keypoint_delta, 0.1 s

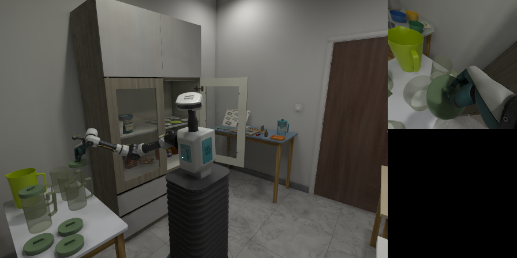R -833 525 1347, -15 97 -21, -83 0 56, 0, tips 16 36 124, 17 55 125, 6 45 62, -10 43 56, -22 41 51. Base. Camera 1558, 0 23 97, 100 1 0

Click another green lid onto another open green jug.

R481506472505500497497500502t503516494i502485494m500499500r500499500l501500500 B500500500
